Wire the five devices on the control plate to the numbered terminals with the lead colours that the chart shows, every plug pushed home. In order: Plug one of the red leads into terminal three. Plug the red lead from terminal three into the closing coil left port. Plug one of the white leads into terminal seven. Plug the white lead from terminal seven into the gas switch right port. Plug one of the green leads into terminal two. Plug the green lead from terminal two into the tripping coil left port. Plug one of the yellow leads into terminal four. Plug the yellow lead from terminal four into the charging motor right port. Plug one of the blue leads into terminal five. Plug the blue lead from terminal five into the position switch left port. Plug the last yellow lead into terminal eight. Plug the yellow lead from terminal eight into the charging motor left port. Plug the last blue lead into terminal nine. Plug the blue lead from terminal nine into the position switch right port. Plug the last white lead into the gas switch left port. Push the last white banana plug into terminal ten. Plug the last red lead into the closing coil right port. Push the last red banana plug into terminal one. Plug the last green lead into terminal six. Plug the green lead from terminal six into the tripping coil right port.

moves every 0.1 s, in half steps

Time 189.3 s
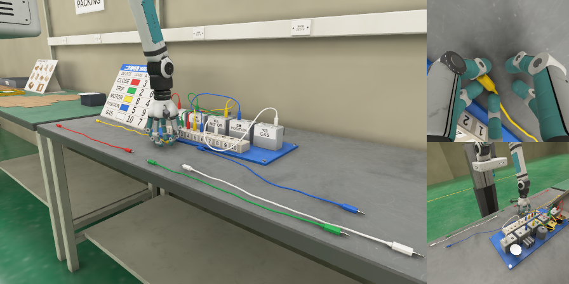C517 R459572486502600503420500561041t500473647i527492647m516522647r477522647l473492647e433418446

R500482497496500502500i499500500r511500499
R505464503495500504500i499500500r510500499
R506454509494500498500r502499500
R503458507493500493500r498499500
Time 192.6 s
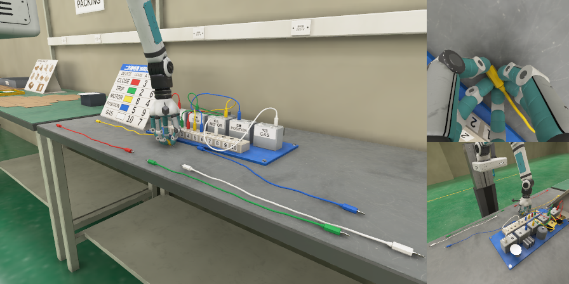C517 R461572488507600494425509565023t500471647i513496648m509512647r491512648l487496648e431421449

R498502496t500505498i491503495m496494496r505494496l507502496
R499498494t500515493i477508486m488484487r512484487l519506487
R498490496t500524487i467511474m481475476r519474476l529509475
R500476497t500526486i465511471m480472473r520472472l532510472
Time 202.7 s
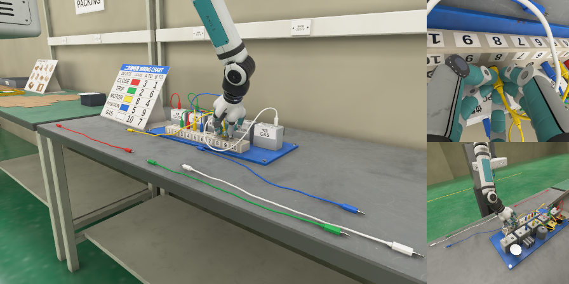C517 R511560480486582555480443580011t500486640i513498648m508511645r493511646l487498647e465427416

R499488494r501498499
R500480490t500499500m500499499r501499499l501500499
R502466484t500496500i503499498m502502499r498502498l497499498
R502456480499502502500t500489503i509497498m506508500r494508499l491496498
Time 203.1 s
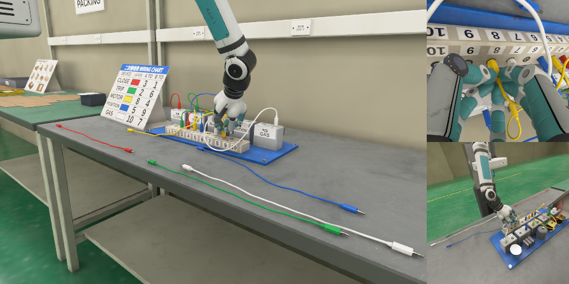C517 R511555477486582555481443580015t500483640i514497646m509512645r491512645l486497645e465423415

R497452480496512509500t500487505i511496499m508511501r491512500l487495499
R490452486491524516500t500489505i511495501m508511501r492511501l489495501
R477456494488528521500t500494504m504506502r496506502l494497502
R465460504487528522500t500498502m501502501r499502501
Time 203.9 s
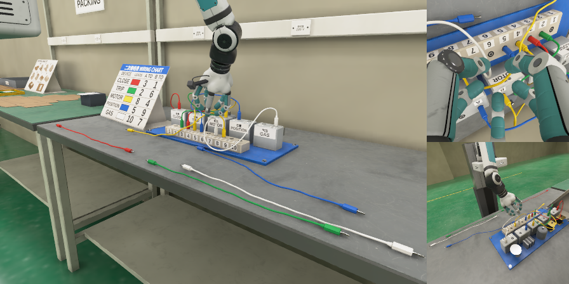C517 R498540479481587545527460588040t500472646i526492646m516522646r484522646l474492647e456407416

R445486529483528520500
R442488530483528520500
R442490530482528519500
R442494530480528518500
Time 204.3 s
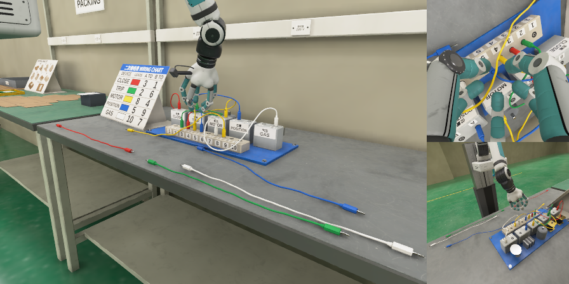C517 R485539486477590538550478584039t500473646i526492646m516522646r484522646l474492647e450403422

R442494533481530516500
R444496534480530515500
R442498533479530512500
R441500534480530510500
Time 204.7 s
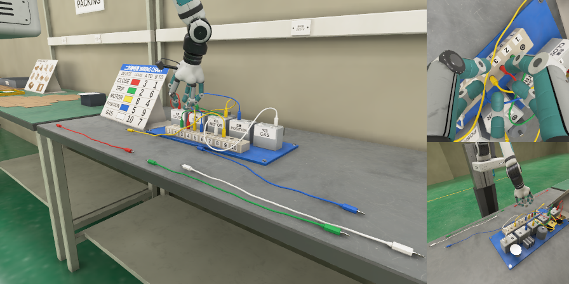C517 R473538493476593529569496572039t500473646i526492646m516522646r484522646l474492647e443401428

R441500534480532510500
R441502534480532510500
R440504536481532509500
R440504536481534506500
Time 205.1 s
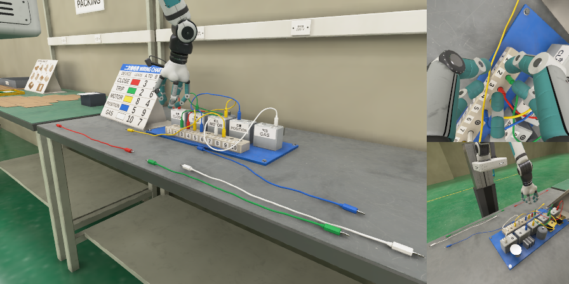C517 R460539501476595521584510553039t500473646i526492646m516522646r484522646l474492647e436402435

R440506536482534504500
R440506536483534503500
R440508536484534501500
R440510536483536500500
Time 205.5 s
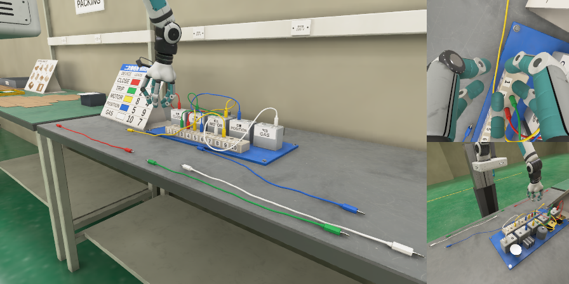C517 R447541509479597514595517528039t500473646i526492646m516522646r484522646l474492647e428403442

R440512536486536500500
R443514535487536498500
R444516534487536498500
R444518534490538497500
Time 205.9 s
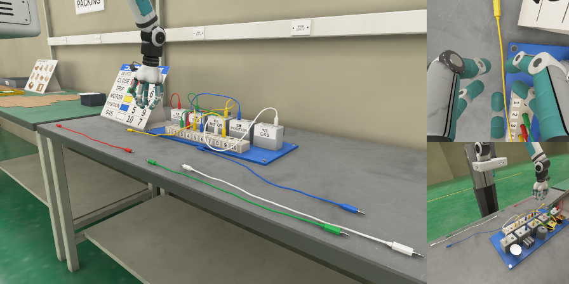C517 R435545517483598509599517499039t500473646i526492646m516522646r484522646l474492647e420407448

R444522534491538496500
R448526532491538496500
R452530530491538496500
R457536526493538495500
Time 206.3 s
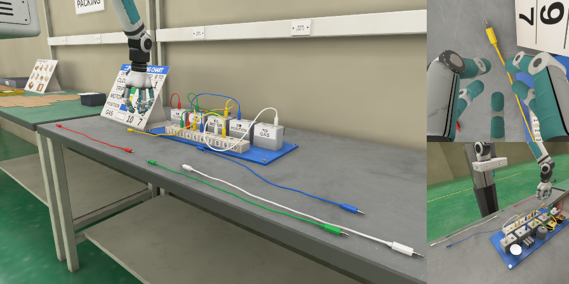C517 R424552525489599505595512471039t500473646i526492646m516522646r484522646l474492647e412413454

R466542520495536494500
R477542511495534497500
R490524503498522499500
R498506499
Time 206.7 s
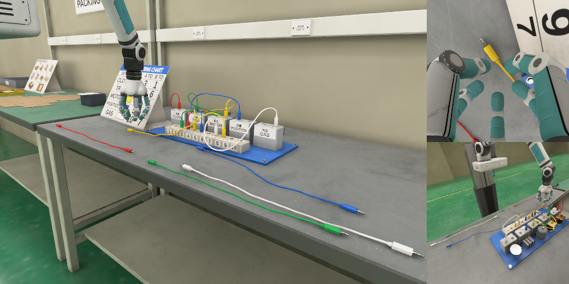C517 R420559527492600504587509452039t500473646i526492646m516522646r484522646l474492647e409420458

hold
R500498497
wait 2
R502496497
hold
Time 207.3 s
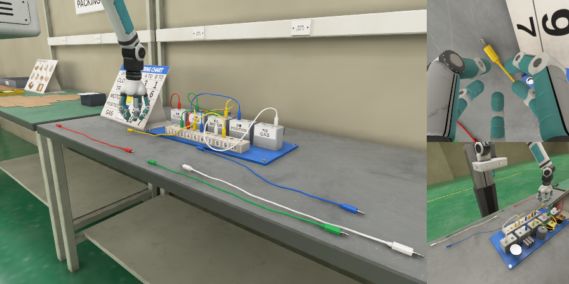C517 R420559527492600505587509452039t500473646i526491646m516522646r484522646l474492647e409420458

R502498497
hold
hold
hold
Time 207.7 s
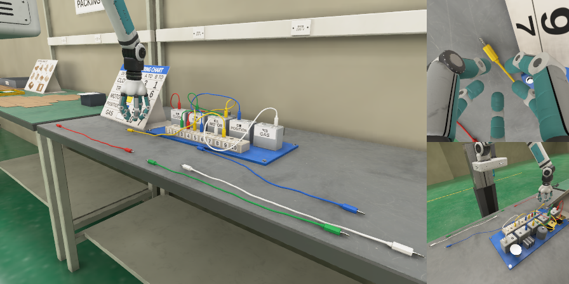C517 R420559527492600505587509452039t500473646i526491646m516522646r484522646l474492647e409420458

R485528504498500499500
R472556512
R479560509
R493544503
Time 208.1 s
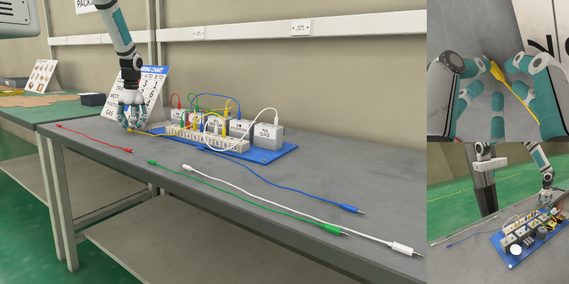C517 R416569529493600503587508452039t500473646i526491646m516522646r484522646l474492647e407429461

R501528496
R502516497i499500500m499499500r501500500l502501500
R501508498t500499500i496501500m497496500r503497500l505502500
R501508496
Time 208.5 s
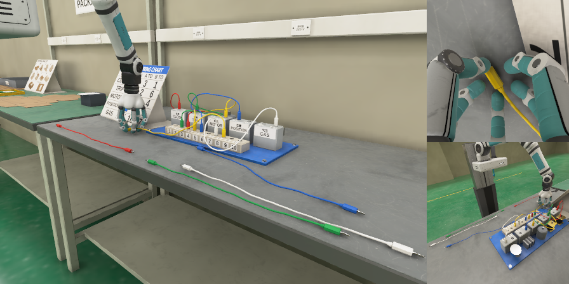C517 R416572529492600504587509452037t500471646i524492647m515521647r485521646l477493647e407433461

Ri495502500m497496500r502497500l505502500
Rt500499500i495502500m497496500r502496500l505502500
Ri495502500m497496500r502496500l505502500
Ri495502500m497495500r503496500l506502500
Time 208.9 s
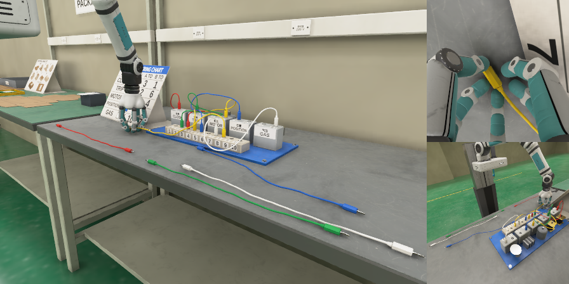C517 R417572530493600504587508452034t500469646i519494647m513519647r487517646l482495647e407433461

R497506493t500500501i495502500m497495500r503496500l506501500
R497504493i495502500m497495499r503496500l506502499
Ri495502500m496494499r503496500l506502499
R497502493i494501499m496495499r503496500l501500499
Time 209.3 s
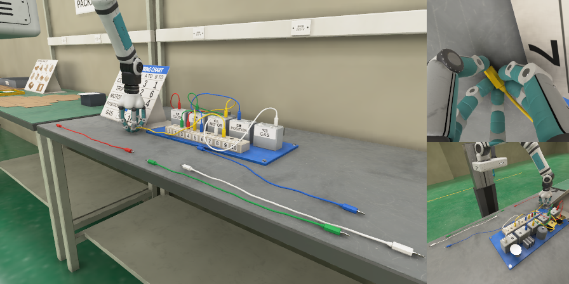C517 R416572530493600504587509452026t500469647i514496647m510514647r491512647l488497647e407433461

Ri494501500m497496500r503496500
R499498494i499500500m497496500r501499500
R499494494t500507497i491503495m496493496r505493495l510502496
R499488494t500518492i478507484m488483486r514482485l523507486
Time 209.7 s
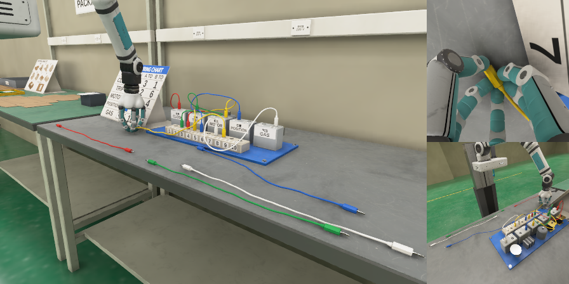C517 R416572529492600504587508452021t500470647i512496647m507511647r492510647l488496647e407432461

R500474497t500525488i470510476m483476477r519475477l531510477
R501460498t500523488l530510476
R501450498t500518490i469511474m483477478r518476477l531511475
R500446497t500519489i468511473m483477478r518476476l532511474
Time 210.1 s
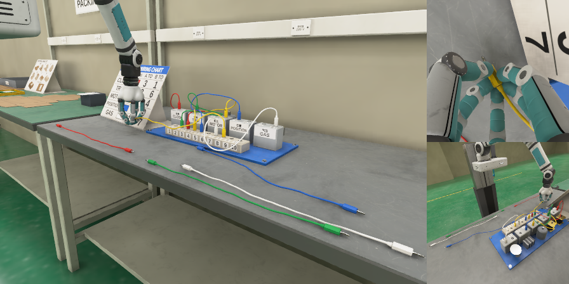C517 R416563529493600504587508452013t500477645i511496647m507508644r493508645l489496646e407426460

R500462497m482477477l532511473
Rt500520488i467511472m482476476r519475475
Rl533511472
hold
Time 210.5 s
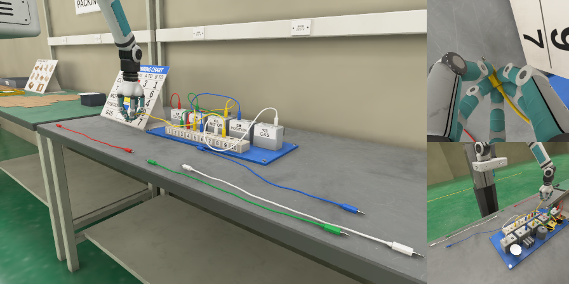C517 R416560529493600504587508452013t500477645i511496647m507508644r494508645l489496646e406422459

hold
R508472496505494496500
R517448493512486494500
R531436488516478492500
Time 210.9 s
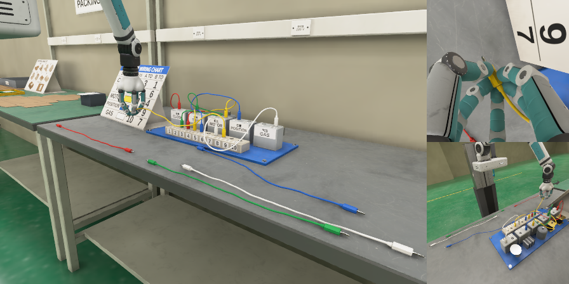C517 R419554529495599509591508459013t500477645i511496647m507508644r494508645l489496646e407417457

R544440483518472488500
R557446482519470484500
R564452479517470483500
R567458479518472481500
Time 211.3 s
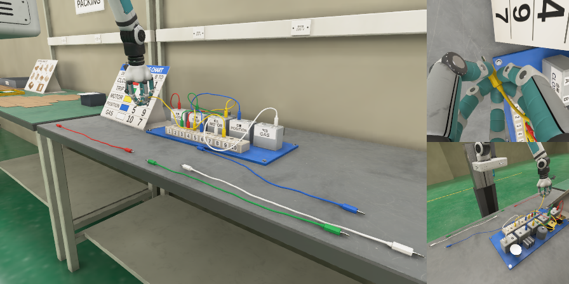C517 R431543525503597522598501481013t500477645i511496647m507508644r494508645l489496646e410404450

R572462478517472480500
R578464477512472479500
R582466478511472478500
R576470480512474477500
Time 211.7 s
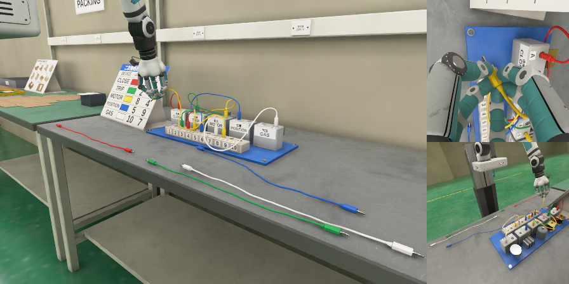C517 R448535521512593533599487501013t500477645i511496647m507508644r494508645l489496646e416397443

R566478480513478475500
R548484485511484478500
R530490489508490486500
R519494494504494491500
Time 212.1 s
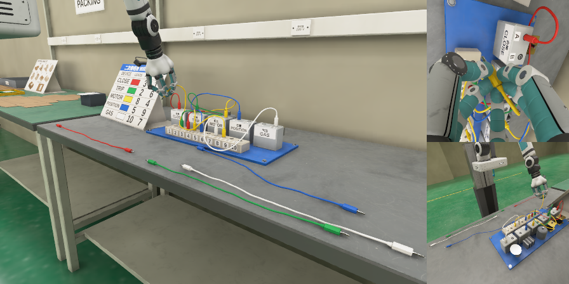C517 R457533519520589542596473511013t500477645i511496647m507508644r494508645l489496646e419394440

R515496493505496493500
R509496494
R508494496
R507496497501500498500
